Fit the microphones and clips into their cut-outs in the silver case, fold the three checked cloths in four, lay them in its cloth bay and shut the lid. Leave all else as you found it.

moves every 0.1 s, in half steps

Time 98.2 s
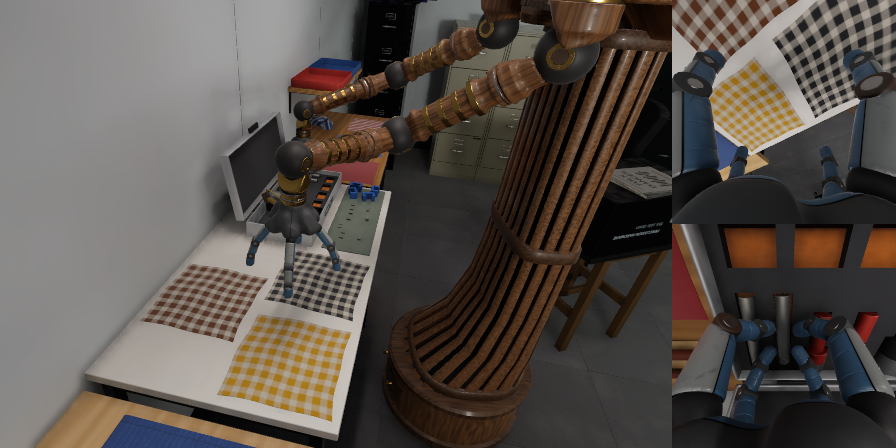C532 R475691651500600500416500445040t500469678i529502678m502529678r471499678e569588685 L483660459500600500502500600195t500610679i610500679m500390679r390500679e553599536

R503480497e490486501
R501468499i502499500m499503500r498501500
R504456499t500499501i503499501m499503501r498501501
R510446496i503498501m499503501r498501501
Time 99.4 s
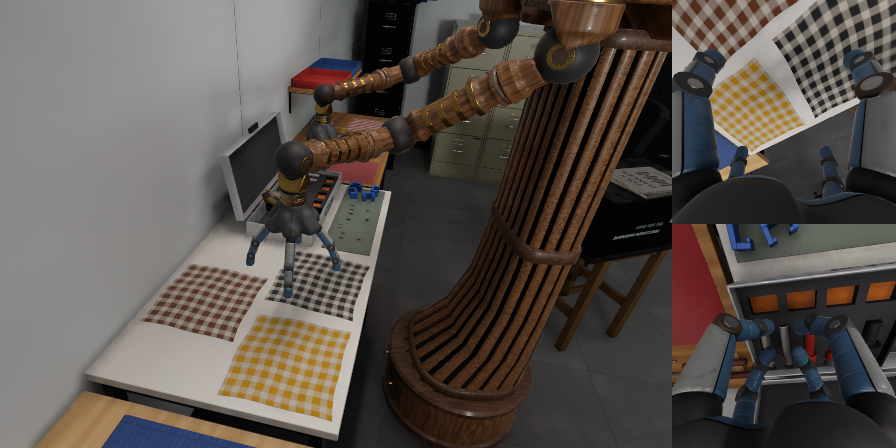C532 R496673646499600500410500456045t500468679i532500679m501532679r468500679e585585699 L483660459500600500502500600195t500610679i610500679m500390679r390500679e553599536

R547498486500508497500
R533496491500506497500
R521498494
R511498498
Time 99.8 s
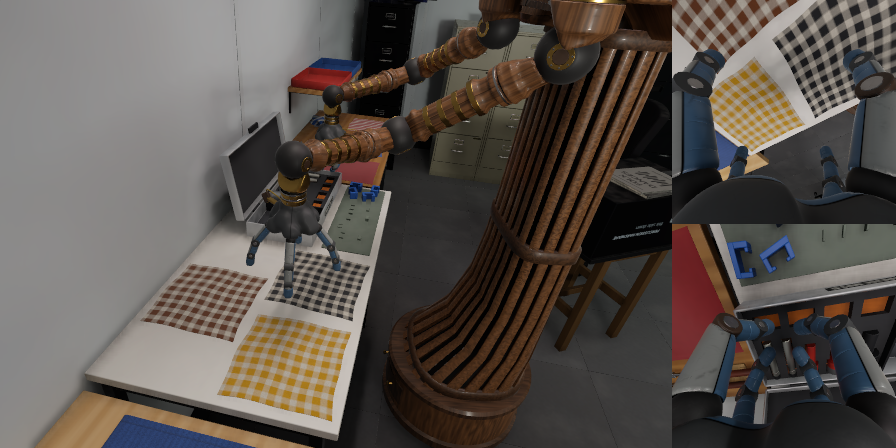C532 R504673644500600500408500460045t500468679i532500679m501532679r468500679e590586701 L483660459500600500502500600195t500610679i610500679m500390679r390500679e553599536

R506498497500500500500
hold
hold
Rt500499500i502500500m499501500r499500500
Rt500488504i517500505m499512504r483500505
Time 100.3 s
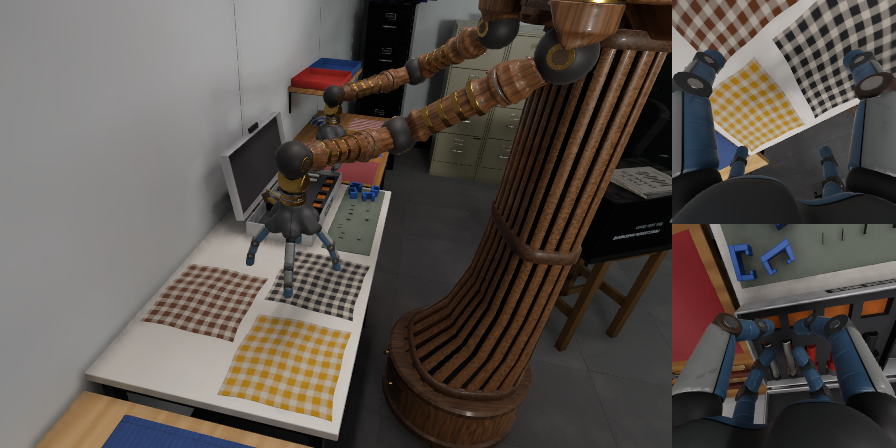C532 R504673644500600500408500460045t500468679i532500679m500532679r467500679e590586701 L483660459500600500502500600195t500610679i610500679m500390679r390500679e553599536

Rt500468506i542500507m500537507r458500507
Rt500444505i588500493m500561504r412500493
Rt500441498i593500477m500563496r407500477
Rt500456494i567500474m500545493r433500474
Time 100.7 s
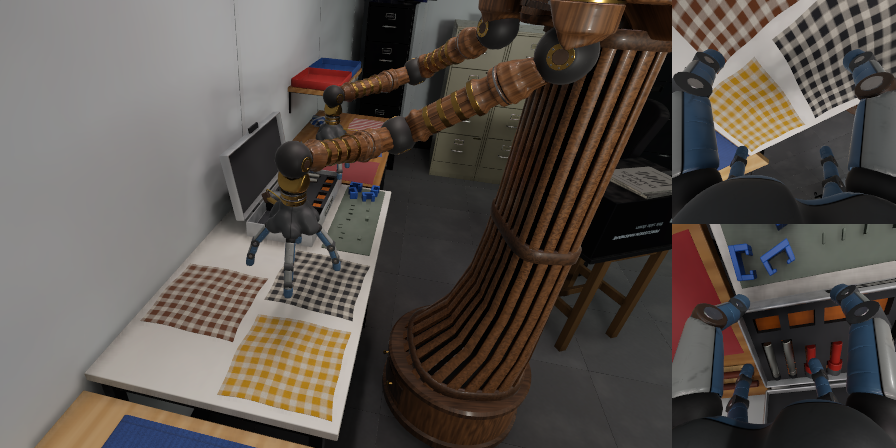C532 R504673644500600500408500460155t500413685i611500679m500587685r389500679e590586701 L483660459500600500502500600195t500610679i610500679m500390679r390500679e553599536

Rt500478494
Rt500491496i512500491r487500490
Ri506500495m500502499r493500494
Rt500498499i504500497
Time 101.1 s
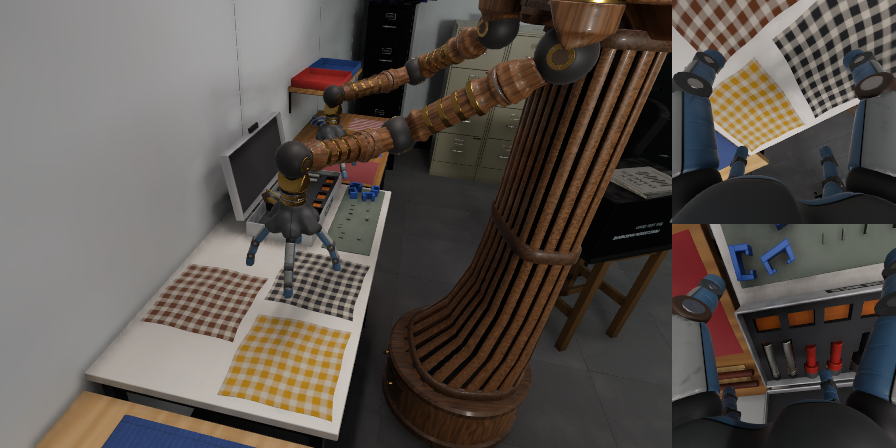C532 R504673644500600500408500460195t500391679i643500659m500610679r356500659e590586701 L483660459500600500502500600195t500610679i610500679m500390679r390500679e553599536

Ri503500498
Rt500507501m500498500
R503498497t500513501m500492500
R506498497500502500500t500512500m500489500
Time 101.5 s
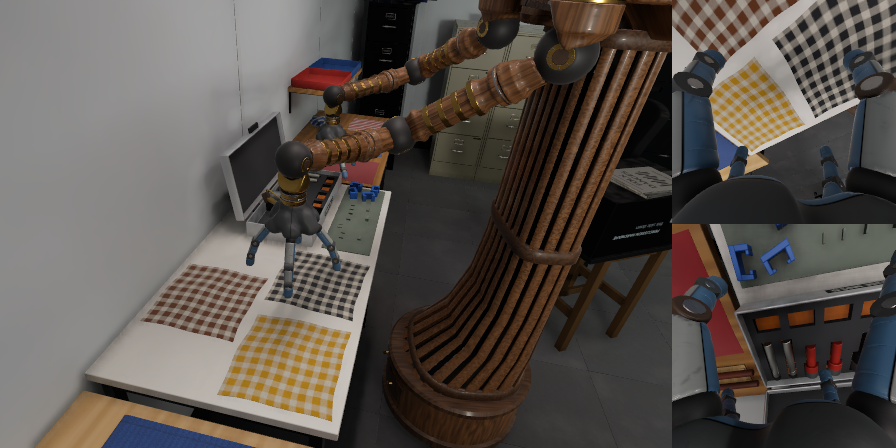C532 R504673644500600500408500460190t500397679i647500657m500606679r354500657e590586701 L483660459500600500502500600195t500610679i610500679m500390679r390500679e553599536

R510498496t500509499m500489499
R512500495500502500500t500505499m500490499
R514500495500502500500t500505500m500489500
R516500493500502500500t500505500m500488500
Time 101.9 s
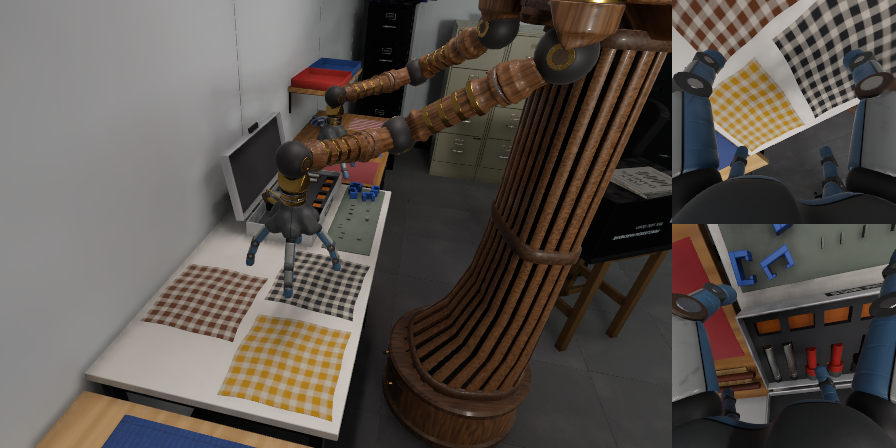C532 R506673644501600500408500462165t500407679i646500657m500592679r354500657e592587701 L483660459500600500502500600195t500610679i610500679m500390679r390500679e553599536

R517500495500504500500t500506500m500488500
R517500495t500507500m500488500
R517500495500504500500t500508500m500488500
R516500493t500508500m500488500
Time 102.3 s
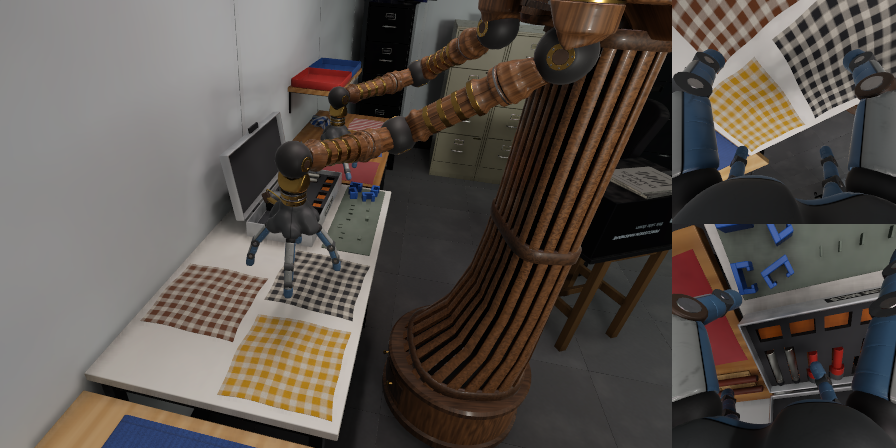C532 R509674643500600500407500464145t500414679i646500657m500579679r354500657e595588702 L483660459500600500502500600195t500610679i610500679m500390679r390500679e553599536

R516500493501502501500t500508500m500488500
R517500495501504501500t500508500m500488500
R517500495500504500500t500508500m500488500
R517500495t500508500m500488500
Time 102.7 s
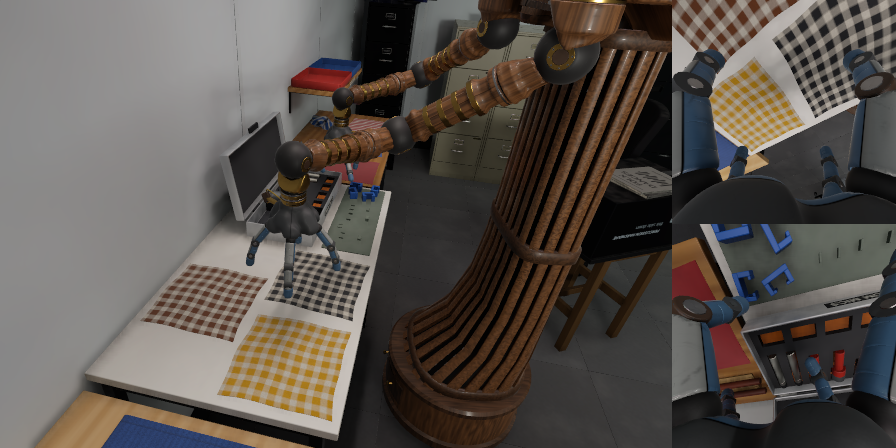C532 R513674642500600500406500467118t500426679i646500657m500563679r354500657e597589702 L483660459500600500502500600195t500610679i610500679m500390679r390500679e553599536

R517500495500502500500t500510500m500488500
R517500495500504500500t500512500m500488500
R517500495501504499500t500512500m500488500
R516500493501504499500t500512500m500488500
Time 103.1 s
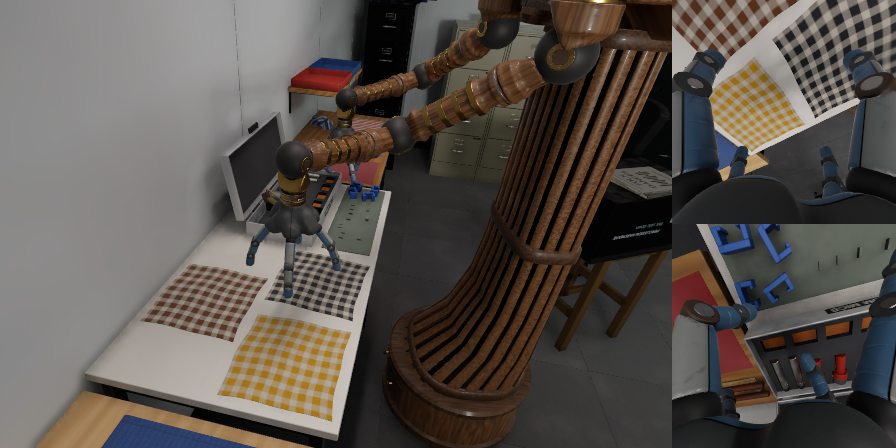C532 R516675641500600500405500469090t500439679i646500657m500549679r354500657e600591702 L483660459500600500502500600195t500610679i610500679m500390679r390500679e553599536

R516500493500504500500t500512500m500488500
R517500495t500512500m500488500
R517500495500502500500t500512500m500488500
R517500495500504500500t500512500m500487500
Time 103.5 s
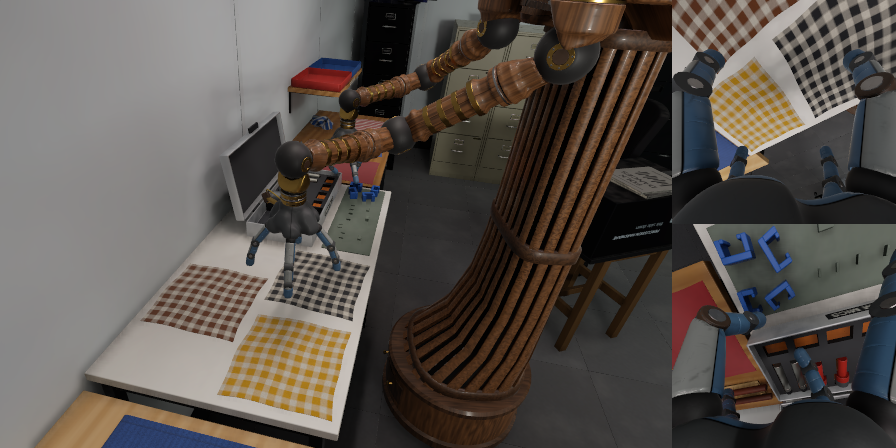C532 R520675640500600500404500471061t500454679i646500657m500535679r354500657e602592703 L483660459500600500502500600195t500610679i610500679m500390679r390500679e553599536

R517500495500504500500t500512500m500487500e503500500
R516500493t500512500m500488499
R516500493500502500500t500512500m500493499
R517502492500504500500t500512500m500496500
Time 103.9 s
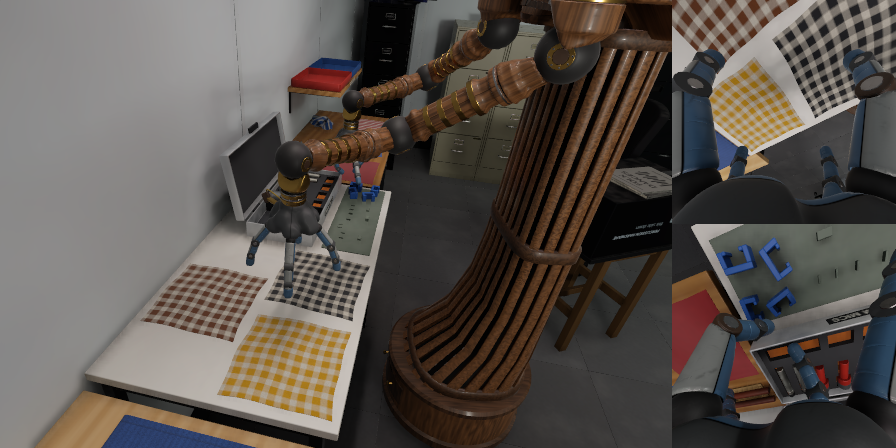C532 R523676639500600500404500473032t500470679i646500657m500521679r354500657e605592703 L483660459500600500502500600195t500610679i610500679m500390679r390500679e553599536

R517502495500504500500t500507500m500499500
R517502495500504500500t500502498i498500501m500494497r502500502
R516502493t500502500i499500500m500499500r500500501
R516504493500502500500t500501500m500499500
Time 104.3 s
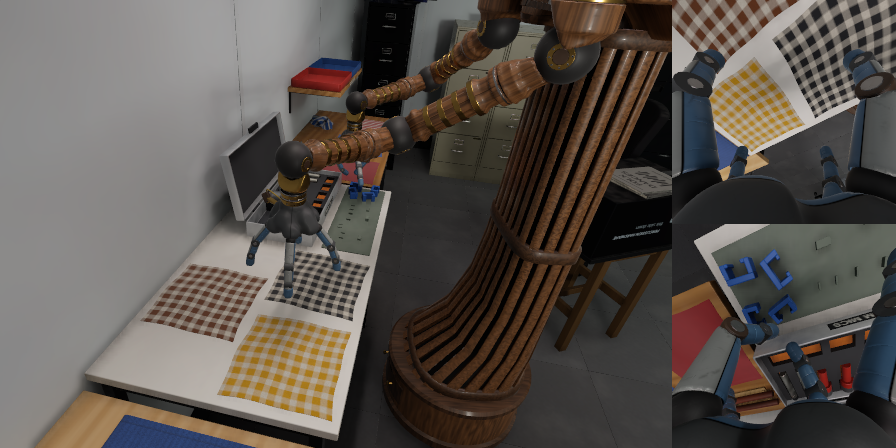C532 R526676638500600500403500476021t500476678i644500659m500517678r355500658e607593703 L483660459500600500502500600195t500610679i610500679m500390679r390500679e553599536

R516504496500504500500t500504499i499500501m500496498r502500502
R516506496500504500500t500507497i496500504m500490495r507500506
R514506495501504499500t500501500i501500499m500501500r499500499
R514506495t500500501i501500500m500501500r499500499
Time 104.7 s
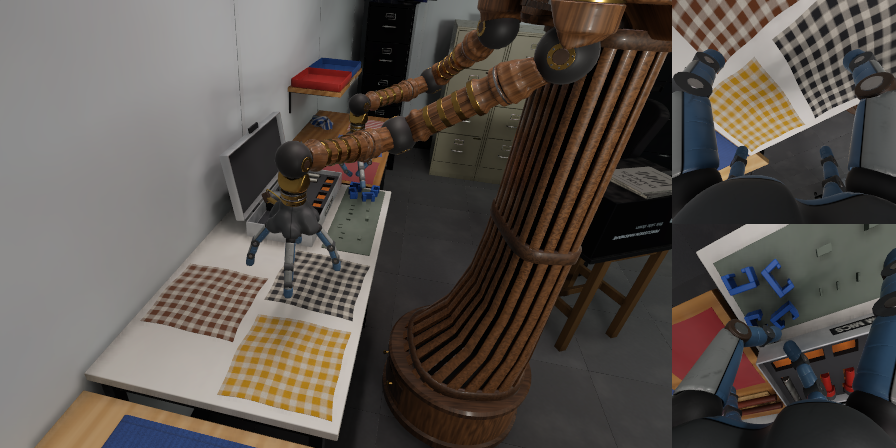C532 R529678638500600500402500479011t500482677i643500660m500512675r358500661e610595703 L483660459500600500502500600195t500610679i610500679m500390679r390500679e553599536

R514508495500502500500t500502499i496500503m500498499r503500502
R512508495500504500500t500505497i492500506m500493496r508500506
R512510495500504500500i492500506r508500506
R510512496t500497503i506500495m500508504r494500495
